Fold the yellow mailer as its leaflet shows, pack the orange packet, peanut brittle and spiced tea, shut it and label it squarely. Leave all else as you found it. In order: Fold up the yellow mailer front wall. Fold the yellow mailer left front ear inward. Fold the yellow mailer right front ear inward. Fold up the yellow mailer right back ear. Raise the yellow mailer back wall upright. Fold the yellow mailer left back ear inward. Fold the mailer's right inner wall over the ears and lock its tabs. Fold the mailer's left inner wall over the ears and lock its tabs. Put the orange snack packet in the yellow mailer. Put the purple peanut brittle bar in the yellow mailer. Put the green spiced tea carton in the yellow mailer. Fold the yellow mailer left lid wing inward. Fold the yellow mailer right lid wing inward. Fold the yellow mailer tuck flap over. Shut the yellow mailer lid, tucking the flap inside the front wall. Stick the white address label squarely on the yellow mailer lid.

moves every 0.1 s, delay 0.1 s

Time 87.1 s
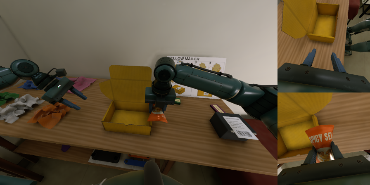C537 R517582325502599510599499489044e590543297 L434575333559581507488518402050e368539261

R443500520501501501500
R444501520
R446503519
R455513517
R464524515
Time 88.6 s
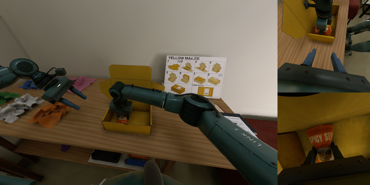C537 R477612339501599510599500488044e546555302 L434574333559581507488518402050e368539261

hold
hold
hold
R500499500
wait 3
R500499500500500500536
hold
hold
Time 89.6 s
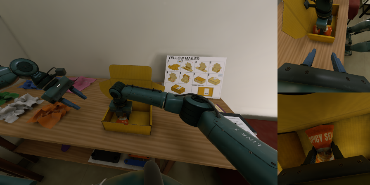C537 R477612339501599510599500488049e546555302 L434574333559581507488518402050e368539261

hold
hold
hold
R500492500
R499476500
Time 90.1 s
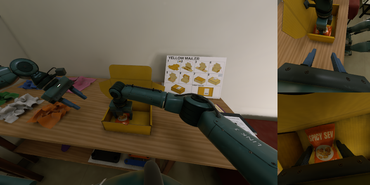C537 R477612339501599510599500488080e546555302 L434574333559581507488518402050e368539261

R499462500
R500455499
R507456499500499500496
R520462499500498500500
R535474499500497500500e536488503
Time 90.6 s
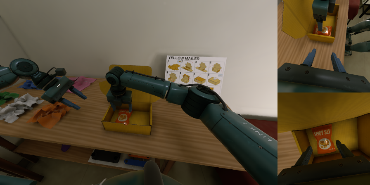C537 R478593338501599510599500489076e547546304 L434574333559580507488518402050e368539261

R549486498500497499500e548494501
R558495497500497499500e556500497
R560498497e558504492
R561500497499498500500e556503488
R560501497499498500500
